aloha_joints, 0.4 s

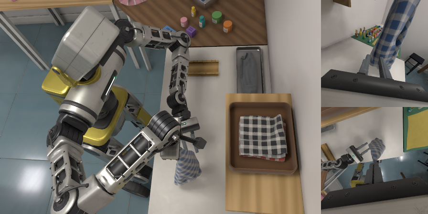R joints 124 40 -100 102 123 -93 47, 395 -133 389, -3 10 -99, 25 -96 -10, 2. L joints 39 35 -76 118 2 -29 47, 406 -64 158, 53 -79 -31, -83 -56 0, 25. Torso joints 445. Base. Camera 592 -376 1222, -30 38 -88, 92 34 -17
[0.677, 0.609, -1.330, 2.054, 0.031, -0.501, 0.819, 0.23, 2.173, 0.690, -1.742, 1.779, 2.139, -1.618, 0.828, 0.02, 0.445, 0.000, 0.000, 0.000]

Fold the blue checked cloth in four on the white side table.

[0.682, 0.586, -1.331, 2.029, 0.033, -0.500, 0.816, 0.23, 2.172, 0.690, -1.741, 1.779, 2.139, -1.618, 0.826, 0.00, 0.445, 0.000, 0.000, 0.000]
